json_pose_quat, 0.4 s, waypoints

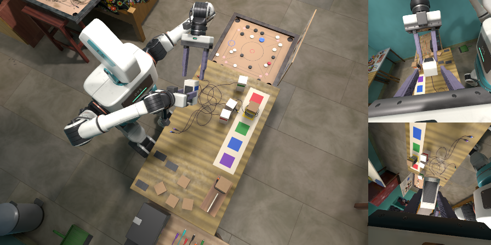R 381 114 435, 0 65 -76, -91 -32 -27, 49. L 352 182 461, 38 -70 -61, -92 -29 -25, 73. Base. Camera 719 -214 1416, -26 20 -95, 77 64 -7
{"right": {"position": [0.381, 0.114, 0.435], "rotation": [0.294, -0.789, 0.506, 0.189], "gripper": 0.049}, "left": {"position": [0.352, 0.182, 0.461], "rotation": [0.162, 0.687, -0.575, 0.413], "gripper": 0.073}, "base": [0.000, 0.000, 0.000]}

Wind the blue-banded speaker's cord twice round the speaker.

{"right": {"position": [0.381, 0.113, 0.436], "rotation": [0.290, -0.779, 0.521, 0.196], "gripper": 0.038}, "left": {"position": [0.367, 0.154, 0.437]}}
